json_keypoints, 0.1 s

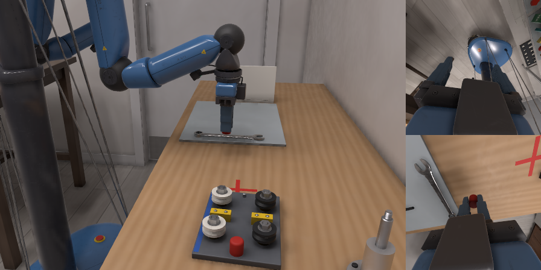R 290 -459 92, 1 1 -100, -72 -69 -1, 20. L 276 250 87, 0 0 -100, 0 -100 0, 94. Base. Camera -268 -1132 427, 54 75 -38, 81 -58 0
{"right": {"points": [289.3, -460.5, 211.8, 304.4, -445.6, 92.0, 275.7, -473.0, 91.6]}, "left": {"points": [276.4, 250.2, 207.0, 276.4, 193.1, 87.0, 276.4, 307.1, 86.9]}, "base": [0.0, 0.0, 0.000]}

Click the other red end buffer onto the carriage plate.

{"right": {"points": [258.4, -517.8, 210.5, 265.6, -510.7, 90.5, 251.2, -524.5, 90.5]}, "left": {"points": [276.4, 249.9, 207.0, 276.4, 192.9, 87.0, 276.4, 306.9, 87.0]}, "base": [-0.2, -0.2, 0.000]}
